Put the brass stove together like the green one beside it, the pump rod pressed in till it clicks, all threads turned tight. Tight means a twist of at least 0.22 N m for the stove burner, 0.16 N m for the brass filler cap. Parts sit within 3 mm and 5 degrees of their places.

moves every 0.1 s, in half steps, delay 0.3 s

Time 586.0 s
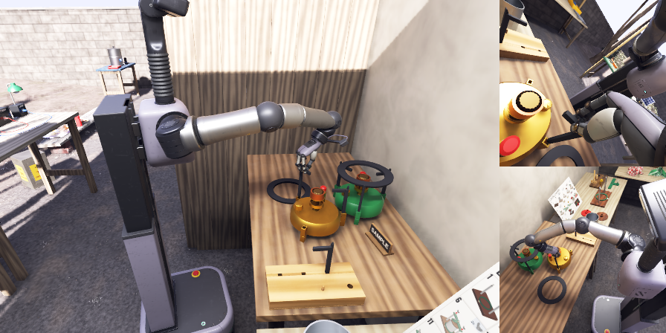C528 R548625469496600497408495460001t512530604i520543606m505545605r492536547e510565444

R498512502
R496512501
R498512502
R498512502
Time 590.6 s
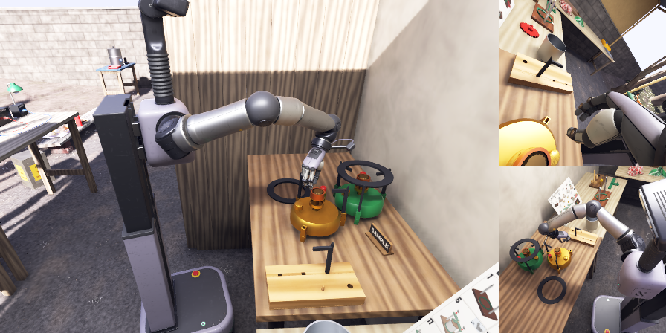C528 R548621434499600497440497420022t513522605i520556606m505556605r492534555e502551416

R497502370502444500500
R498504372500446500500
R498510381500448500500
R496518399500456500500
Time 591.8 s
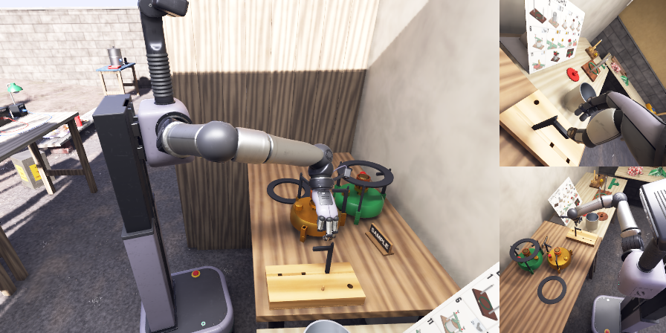C528 R548627387500600500504500400022t513522605i520556606m505556605r492534555e480558383

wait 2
R498498502
Rt500499500i500501500m500502500
R498512502500498500500t500495500i500505500m500505500
R496532501
R496550499498496500500
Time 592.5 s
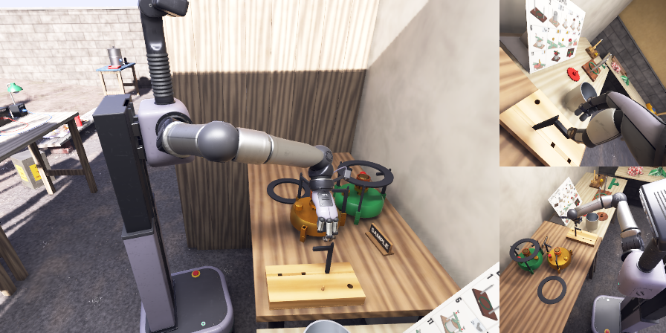C528 R548627387500600500504500400022t513522605i520556606m505556605r492534555e480558383

R498558500t500499500
R498552500
R498540502
R500524502
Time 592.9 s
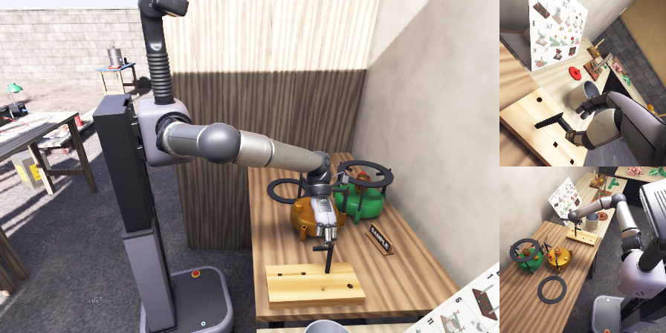C528 R547634387500600500506500400031t513518605i520561606m505561605r492534555e482560383

hold
R500502502
hold
hold
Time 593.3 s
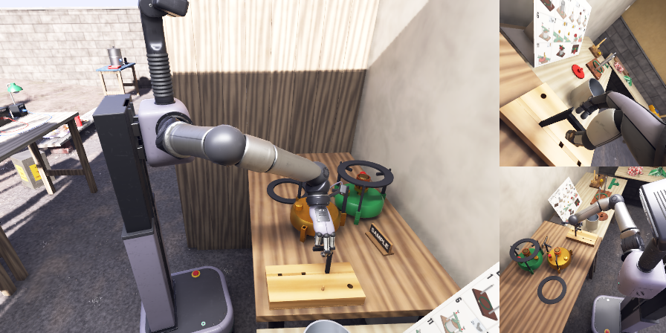C528 R547640387500600499506499400031t513518605i520561606m505561605r492534555e484561384

hold
hold
R500498502
R502498502
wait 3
Rt500502500i500496500m500498500
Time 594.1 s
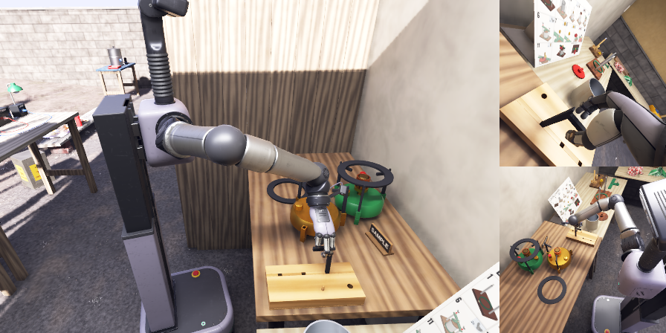C528 R548640387500600499506499400031t513518605i520561606m505561605r492534555e484561384

Rt500506500i500493500m500495500
hold
Rt500505500i500493500m500495500
Rt500504500i500493500m500495500
Rt500504500i500493499m500495500
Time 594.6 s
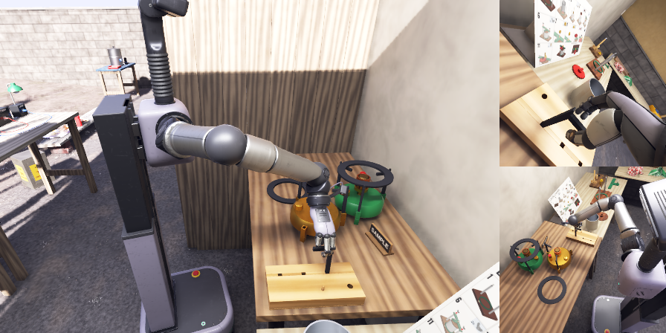C528 R548640387500600499506499400024t513521605i520557606m505558605r492534555e484561384

Rt500504500i500493499m500495500
Rt500505500i500493500m500495500
Rt500505500m500495500
Rt499500500i499498500m500495500
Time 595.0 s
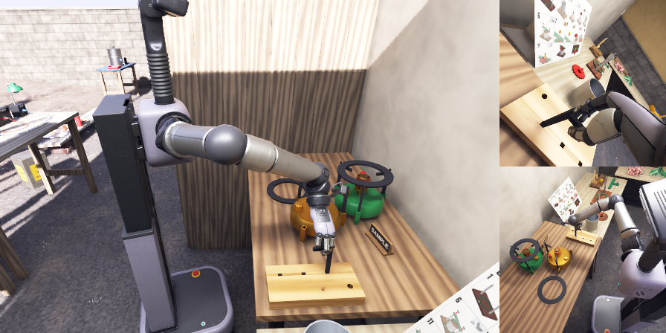C528 R548640387500600499506499400012t513526605i520549606m505552605r492534555e484561384

R498500502i499500499m500495500
Ri499500499m500495500
Rt502518494i498490497m500495497
Rt505537482i495482492m499487491r500500498
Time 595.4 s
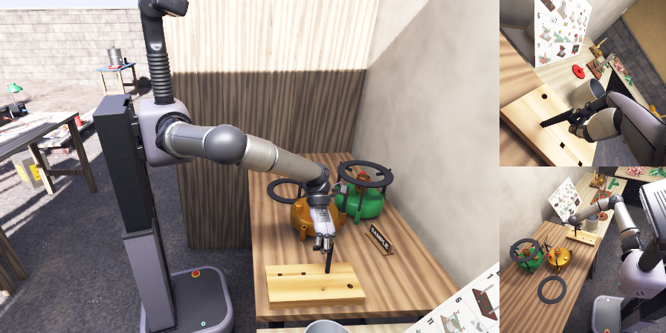C528 R548640387500600499506499400006t513527605i520545606m505547605r492534555e484561384

Rt508549466i492475486m498481485
Rt509548464i491475485m498480485r500500497
Ri490474485
Ri490474484r500500498
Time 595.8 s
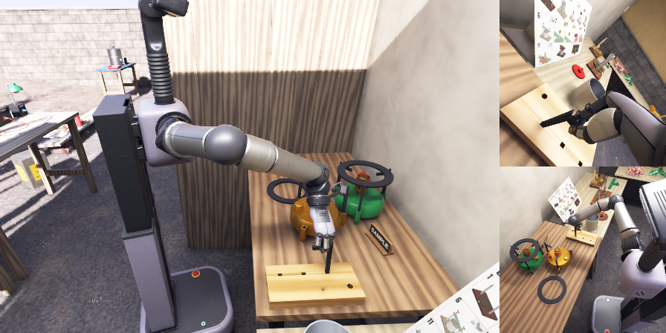C528 R548640387500600499506499400002t513528605i521542606m505543604r492534554e484561384

Rt508547464r500500498
Rr500500498
hold
R498492502r500500498
R498474502
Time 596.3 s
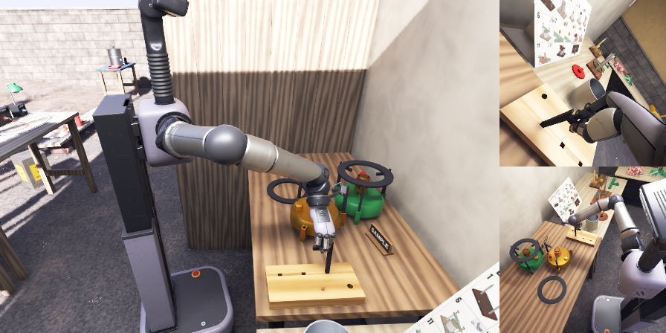C528 R548640387500600499506499400001t513529604i521543606m505543604r492534550e484561384

R498452502
R497430503r500501499
R498418508500506500500
R498420526500530500500
R502430546500554500500
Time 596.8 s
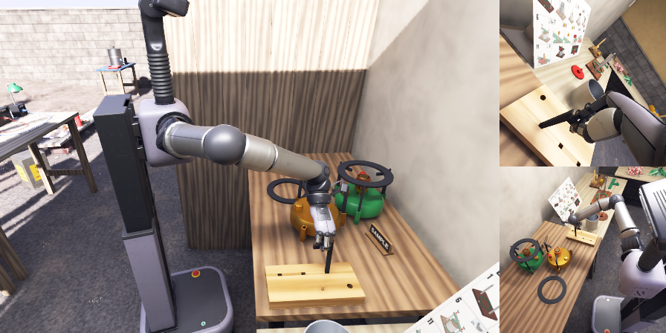C528 R548636387500600499506499400001t512529604i521542606m505543604r492534549e482560383

R502446564500574500500r500501499
R504458575502584500500
R503466579502588500500
R501470578502588500500e556486578
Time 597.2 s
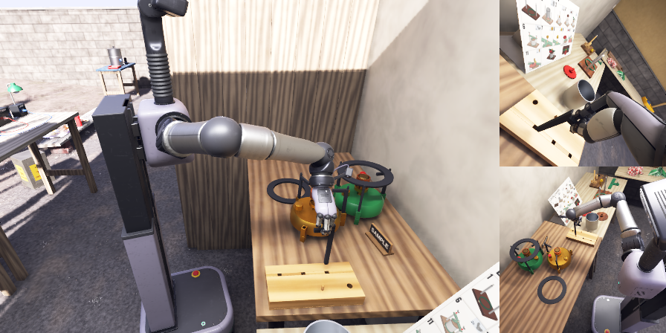C528 R548623391500600500487500401001t512529604i521542606m505544604r492535548e486554389

R501472578500588500500e550486579
R501472578500588500500e544486580
R501474578500588500500e538498568
R501476576500588500500e531508554
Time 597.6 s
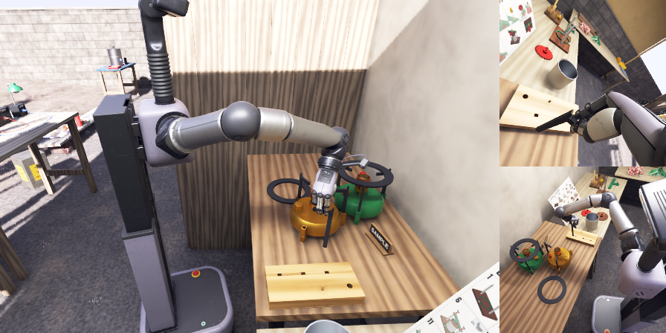C528 R548618403500600500440500420001t512529604i521542606m505544604r492535547e495551402

R499480576502590500500e524514538
R500482574502590500500e519518525
R499482576500590500500e513518513
R499484576500588500500e507512506
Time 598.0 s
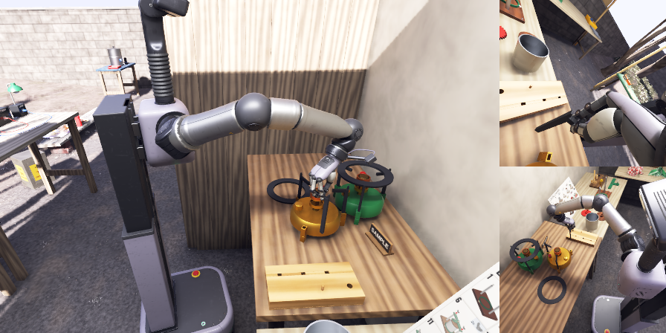C528 R549614416500600500409500460001t511529604i521542606m505544604r492535547e501551412

R500488574500586500500
R501494570500584500500e497506487
R500502564500576500500e494512474
R499510551500562500500e493520466
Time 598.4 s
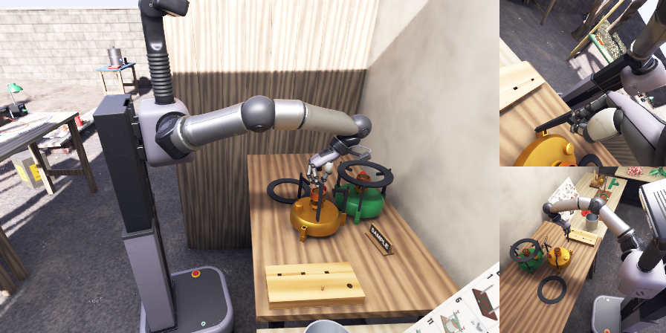C528 R549612429500600500401500510001t511530604i521542606m505544604r492535547e503553414

R499520533500540500500t511547464r499501500e496526470
R498524516
R499520506
R497510503
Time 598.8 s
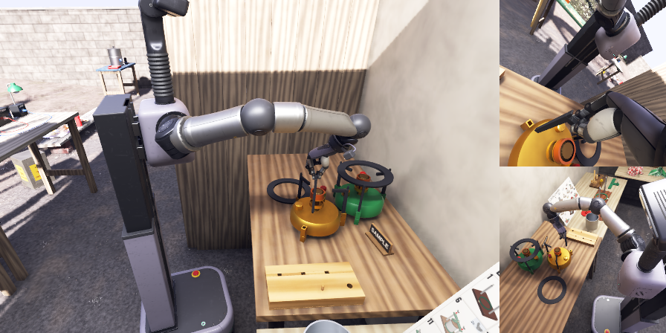C528 R550613439500600500413500550001t511530604i521542606m505544604r492536547e502556410

hold
hold
hold
R493504494502502500500
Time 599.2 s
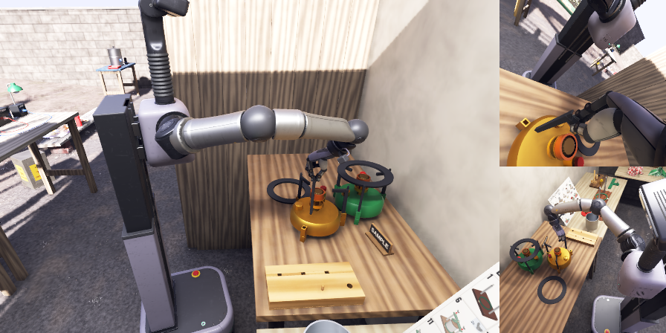C528 R550616440500600500416500554001t512530604i521542606m505544604r491536547e502558409

R487510487502506500500
R481520477503508503500
R479526473503510505500
R479530475501510504500
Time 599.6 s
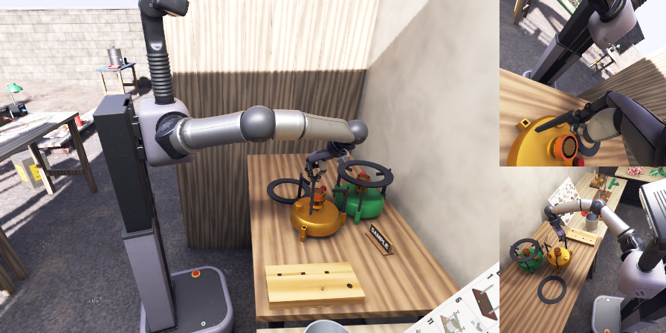C528 R549617439500600501417499555001t512530604i521542606m505544604r491536547e502558407

R484530482502508502500
R488524489
R493518494
R496512499t512547463i490473483
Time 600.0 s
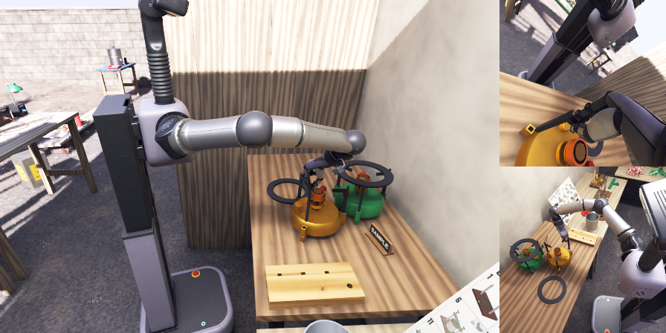C528 R546622435498600502420497560001t512530604i521542606m505544604r491536547e500560402

hold
R498502502
hold
hold
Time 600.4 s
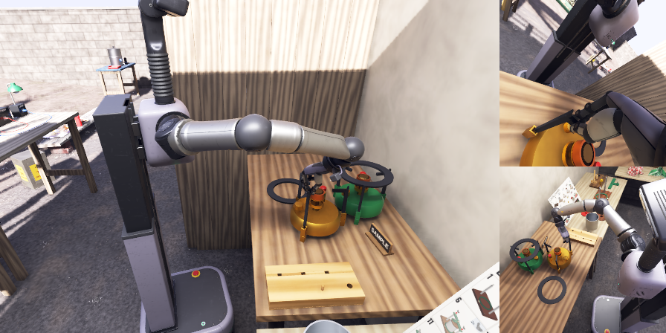C528 R546625434498600503420497560001t513529604i521542606m505544604r491536547e500561402

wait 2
R498498502500502502500
R498500502
R498504502498502502500
R498508502
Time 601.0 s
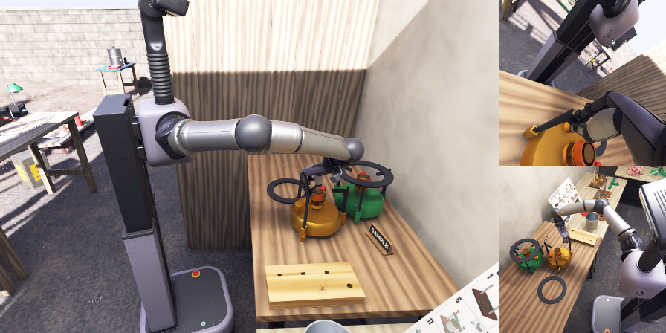C528 R546625434498600503421496561001t513529604i521542606m505544604r491536547e500561402

R498510502
R498510502
R498510502e503514497
R498512502e501518494
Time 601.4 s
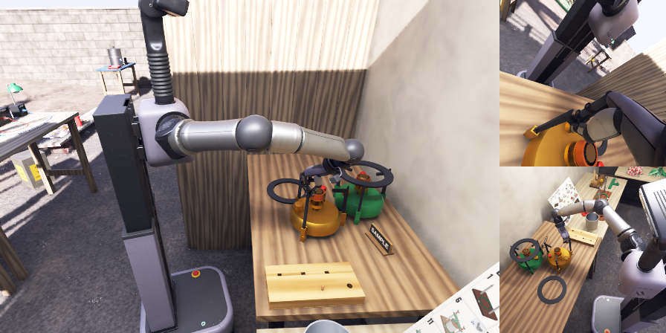C528 R545627434497600502421496561001t513529604i521542606m505544604r491536547e500562402

R498512500
R498512500
R498510502
R498512502
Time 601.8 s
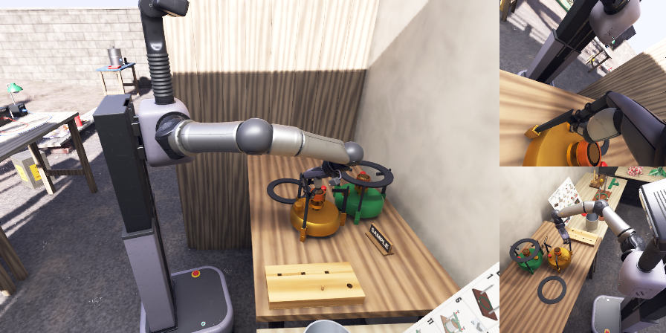C528 R545629434497600502421496561001t513529604i521542606m505544604r491536547e500564401

R498512502
R498512502
R498512502m498480486
R498510502
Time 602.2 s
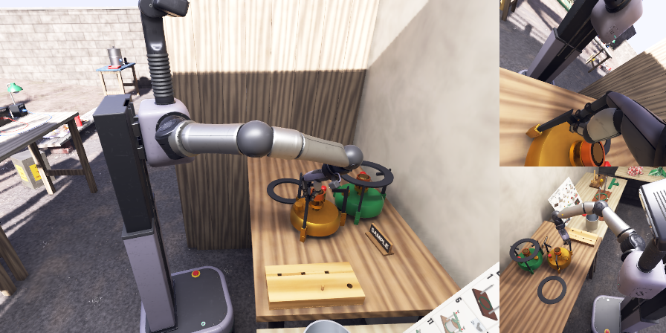C528 R546631434497600502421496561001t513529604i521542606m505544604r491536547e501565402

R498510502
R498510502
R498512502
R498512502
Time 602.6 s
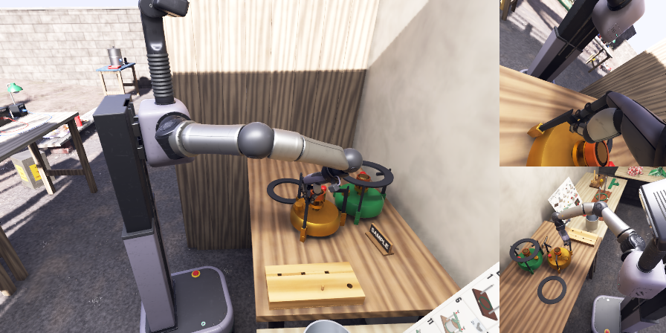C528 R546634434497600502421496561001t513530604i521542606m505544604r491536547e501566402

R498496502
R498496500
hold
hold
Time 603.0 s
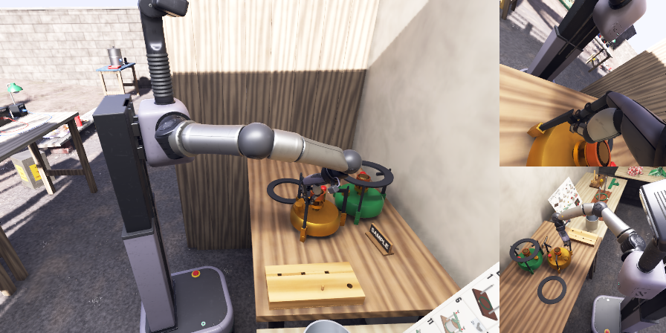C528 R545634434497600502421497561001t513530604i521542606m505544604r491536547e501567402

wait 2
Rt507535481i493481490m499486492
Rt502509497i499495498m500496498
Rt500499500i500501500m500501500
Rt500498500i500502500m501502500
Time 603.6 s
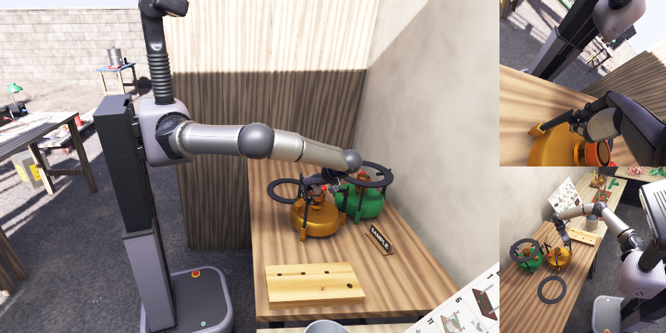C528 R545634434497600502421496561001t513530604i521542606m505544604r491536547e501567402

Rt500497499i499503500m500503499
Rt500496500i500505500m500505500r500500501
Rt500492499i500513499m500511500r500499504
Rt500496500i499511499m500508501
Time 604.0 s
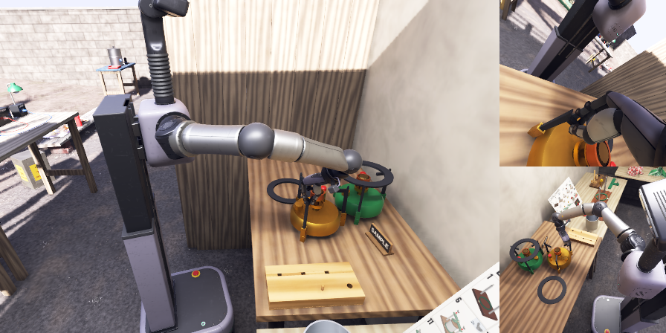C528 R546634434497600502421496561007t512526605i521545606m506546605r491536547e501566402

Rt500499500r500499504
Ri499502500r501499504
R498492502r501499504
R498470502
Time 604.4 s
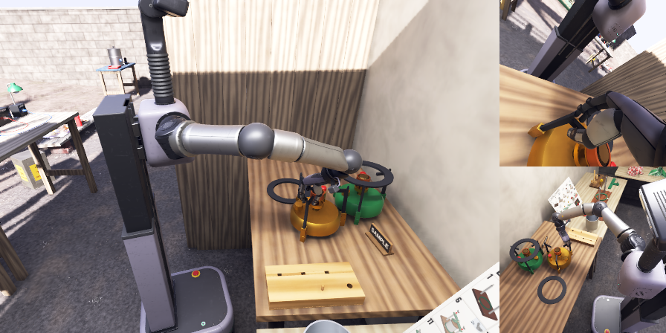C528 R545634434497600502421496561022t512521604i520555605m506555605r491535551e501566402

R498450502r500499502
R498440502
R496448501
R498466502
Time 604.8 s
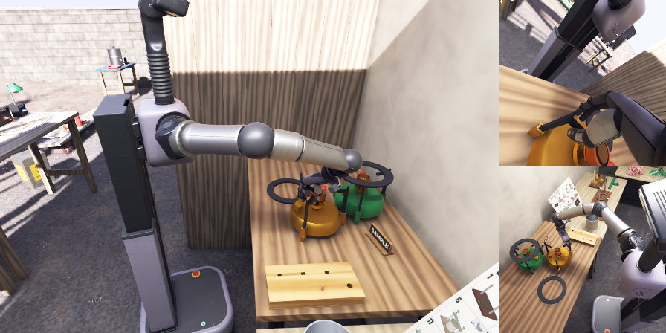C528 R546632434497600502421496561021t512522604i520556605m505556605r492534555e500565401

hold
hold
hold
hold
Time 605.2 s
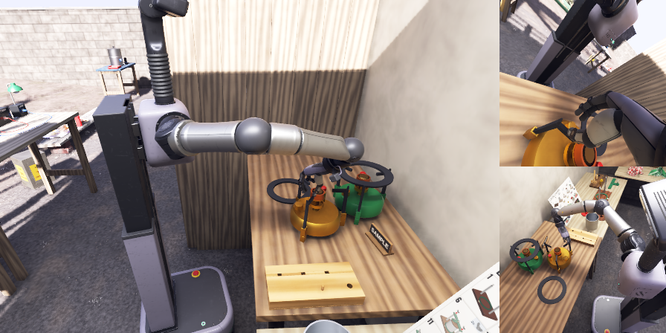C528 R545624434497600502421497561021t512522604i520556605m505556605r492534556e499562401

Ri500501500
Rt500495501i500507502m499496497
Rt500485502i498518502m499485485
Rt500474501i497527500m499481471
Rt501472498i494526497m500486463
Ri494516496m500496475
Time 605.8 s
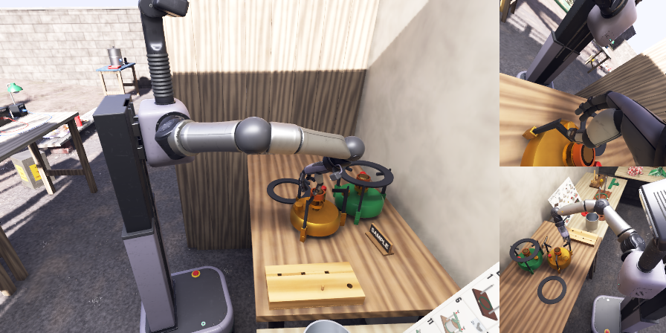C528 R545624434497600502421496561027t512518605i520563607m505550601r492534556e499562401

Rt500490497m501499488
Ri498502499m501500495
hold
Rt500499500m500500497
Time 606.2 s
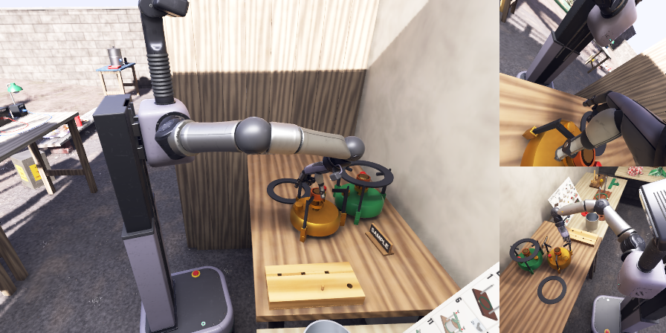C528 R545624434497600502421496561059t513491604i513588604m505537566r492534556e499563401

hold
hold
hold
R498488502499500496500t500509500i500490499
R498478502497500493500t500512497i500483491
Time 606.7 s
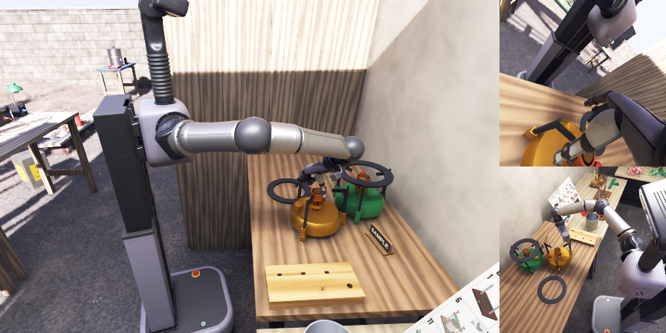C528 R545624434497600502421496561061t513489603i513589604m505536562r492534556e499563401

R496478501497500493500t500512495i500484488
Rt500512488i500489489
Rt500511489i500497494
R500498502t500504493i500497498
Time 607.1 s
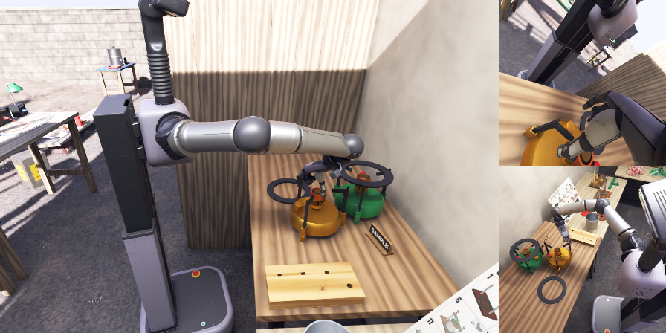C528 R545622434499600501421499561041t513501602i513572597m505536562r492534556e498561400

Rt500503496
Rt500501500i500497499
Rt500502499i500499500 B499503505
Rt500506499i501493498m500500499r500500499 B494513518
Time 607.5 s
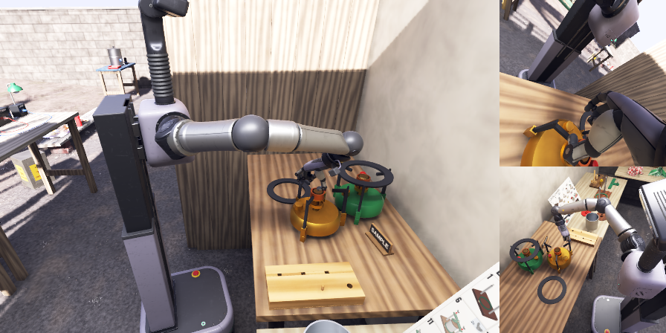C528 R545621434500600500421500561030t513509592i513568592m505536562r492534556e498561400

Rt501516497i502486496m500500497r500500498 B488525536
Rt500501500i500501501m500501500r500501500 B483536552
Ri499506502m500500501r500500501 B480542561
Rt500492501 B480542561
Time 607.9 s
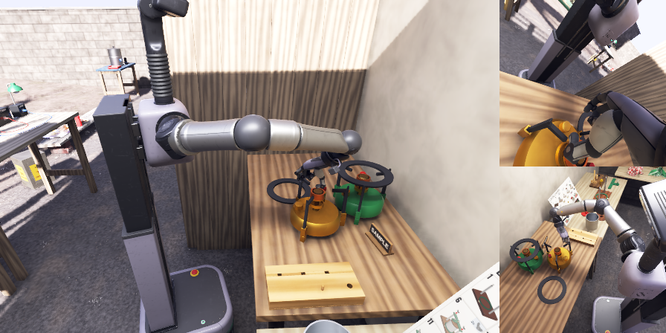C528 R544622444500600501418499557020t513516590i514560590m505536561r492534555e498561408

B482537554
B487527540
B494514521
hold
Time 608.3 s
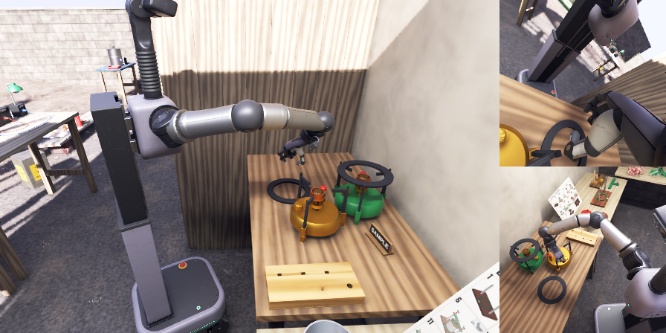C528 R532621482500600500409500542026t513513591i513566592m505536562r492534556e494561437

hold
hold
hold
hold
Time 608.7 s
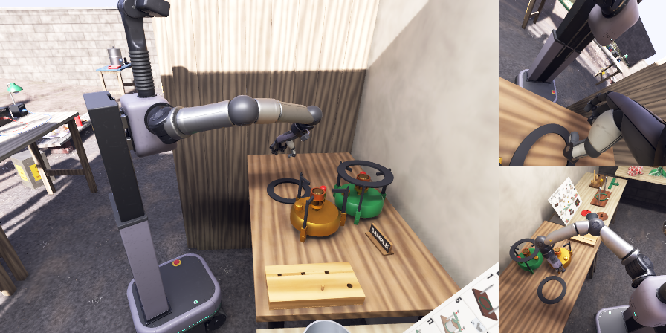C528 R530622488500600500408500539027t513512591i513566592m505536562r492534556e493561443

hold
hold
R504494501500484500500
R509488504500466500500
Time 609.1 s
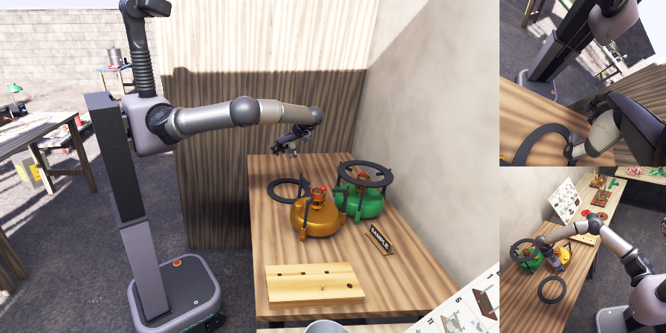C528 R530621488500600500408500539027t513512591i513566592m505536562r492534556e493561443

R517486508500444500500
R523492509500428500500
R524498510500420500500
R527504508500416500500
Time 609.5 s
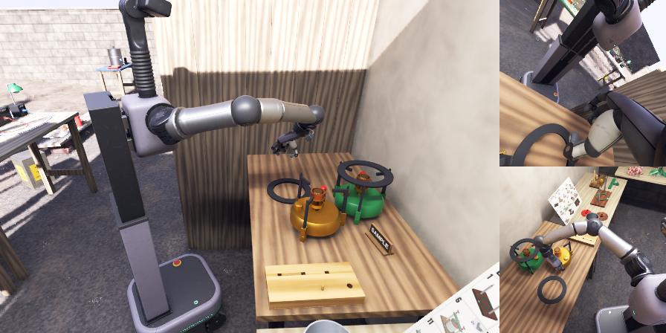C528 R532620489500600501403500524027t513512591i513566592m505536562r492534556e495561448

R525508508498414500500
R525510508498414500500
R524512510500414500500
R527512508500416500500
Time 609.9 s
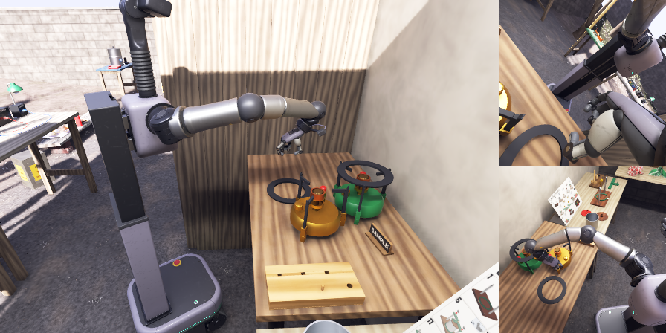C528 R536621490500600501403500477027t513512591i513566592m505536562r492534556e497563461

R527516508500414500500
R527518508500414498500
R525520508500414498500
R525522508500416498500
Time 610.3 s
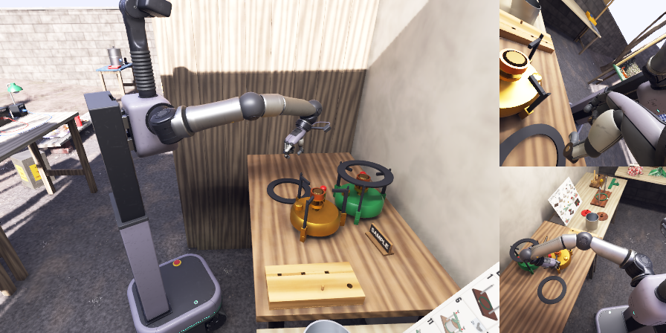C528 R541623491499600500426499433027t513512591i513566592m505536562r492534556e497564469

R525526508500416500500
R526530510500414500500
R527532508500414500500
R527536508500414498500
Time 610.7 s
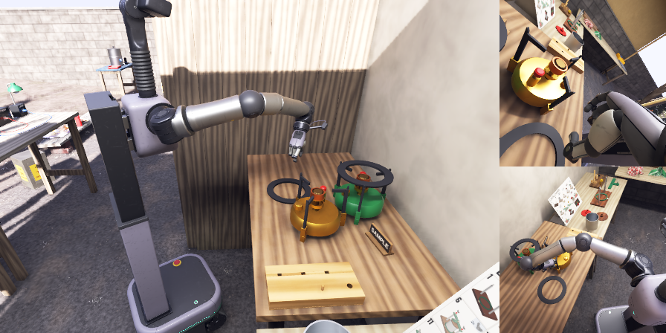C528 R546627492500600500467500406027t513512591i513566592m505536562r492534556e497563471

R525540508500416498500
R525548508500416500500
R525558508500416500500
R524568510500416500500
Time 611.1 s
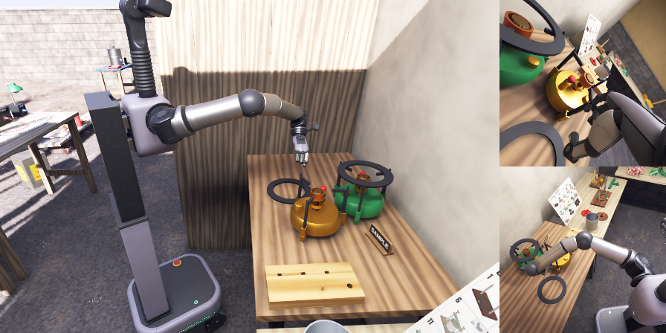C528 R551634494500600500516500401027t513512591i513566592m505536562r492534556e497561468

R523584507500420498500
R521598507500428498500
R515598505502448500500
R507592504500468500500
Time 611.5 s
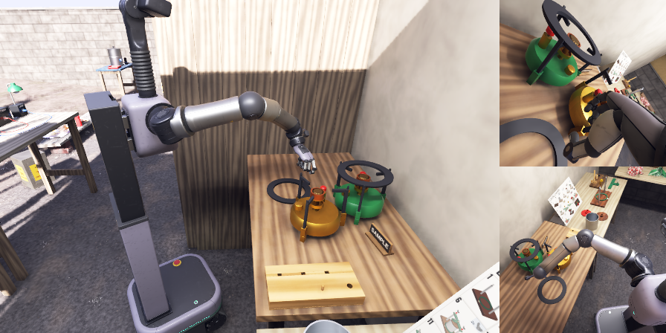C528 R556645495500600499561500420027t513512591i513566592m505536562r492534556e497564464

R503570503500484500500
R500550502
R498528500
R498514500
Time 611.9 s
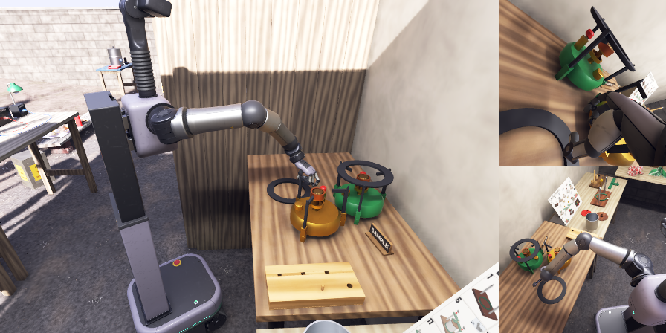C528 R558661495499600499578500438027t513512591i513566592m505536562r492534556e499571465

hold
hold
hold
R496516499
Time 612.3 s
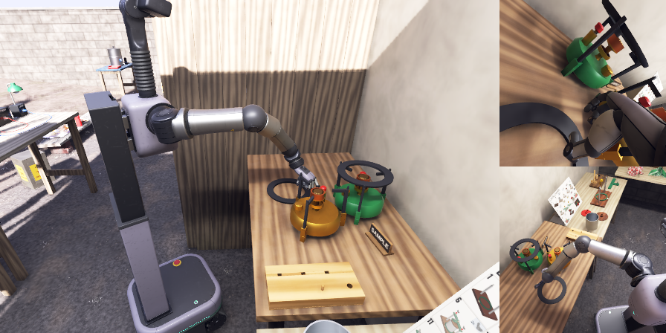C528 R558665495500600500579500438027t513512591i513566592m505536562r492534556e499574466

R496534499502502498500
R496548499
R498548502
R498540500
R498530502
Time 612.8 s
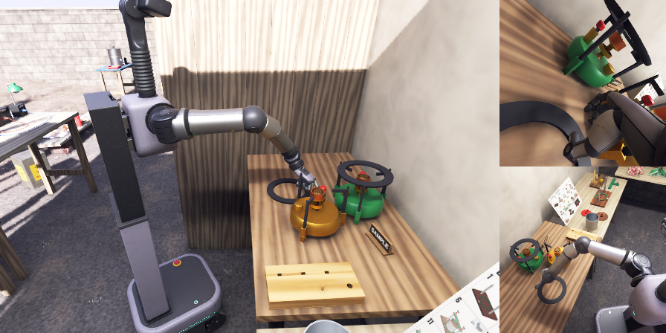C528 R558668495500600500578500438027t513512591i513566592m505536562r492534556e499577467

R498520502
R498514502
R498512502
R498514500
